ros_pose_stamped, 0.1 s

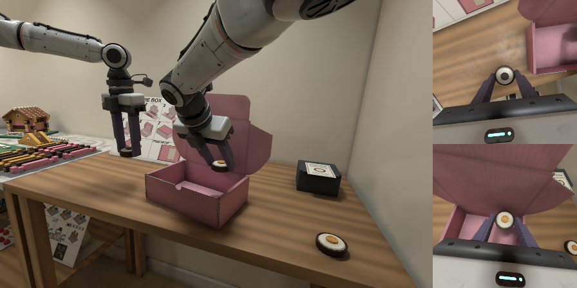R 655 -101 113, 65 2 -76, 2 -100 0, 56. L 557 161 122, 7 0 -100, 3 -100 0, 57. Base. Camera 181 -379 301, 83 51 -24, 53 -84 4
right_pose: {position: {x: 0.6546, y: -0.1010, z: 0.1127}, orientation: {x: -0.939, y: -0.011, z: -0.344, w: 0.004}}
right_gripper: {position: 0.0565}
left_pose: {position: {x: 0.5573, y: 0.1611, z: 0.1218}, orientation: {x: -0.999, y: -0.013, z: -0.034, w: 0.001}}
left_gripper: {position: 0.0568}
base: {forward: 0.0000, left: 0.0000, turn_left: 0.000}

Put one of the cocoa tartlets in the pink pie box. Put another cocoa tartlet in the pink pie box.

right_pose: {position: {x: 0.6546, y: -0.1010, z: 0.0957}, orientation: {x: -0.939, y: -0.011, z: -0.344, w: 0.004}}
right_gripper: {position: 0.0532}
left_pose: {position: {x: 0.5572, y: 0.1611, z: 0.1220}, orientation: {x: -0.999, y: -0.013, z: -0.034, w: 0.001}}
left_gripper: {position: 0.0531}
